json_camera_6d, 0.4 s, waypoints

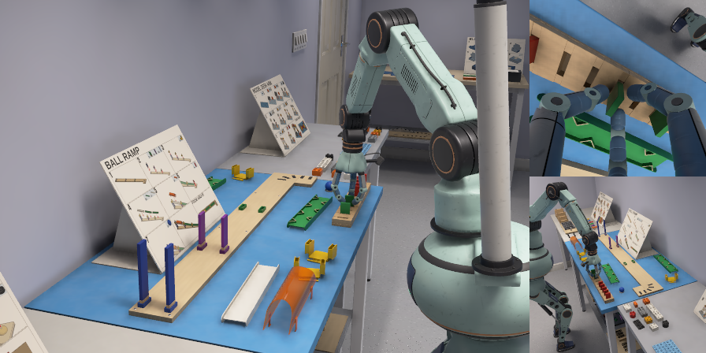R 256 66 1910, -1 95 30, -31 28 -91, 24, tips 0 -20 147, 17 10 146, -18 10 146. Base. Camera 679, 2 -95 -30
{"arm": {"position": [0.256, 0.066, 1.910], "rotation": [0.952, 0.105, -0.289, -0.307, 0.284, -0.908], "gripper": 0.024, "thumb": [0.000, -0.020, 0.147], "index": [0.017, 0.010, 0.146], "middle": [-0.018, 0.010, 0.146]}, "base": [0.000, 0.000, 0.000]}

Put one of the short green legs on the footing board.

{"arm": {"position": [0.256, 0.066, 1.911], "rotation": [0.952, 0.105, -0.289, -0.307, 0.284, -0.908], "gripper": 0.010, "thumb": [0.000, -0.011, 0.147], "index": [0.011, 0.006, 0.147], "middle": [-0.011, 0.007, 0.147]}, "base": [0.000, 0.000, 0.000]}
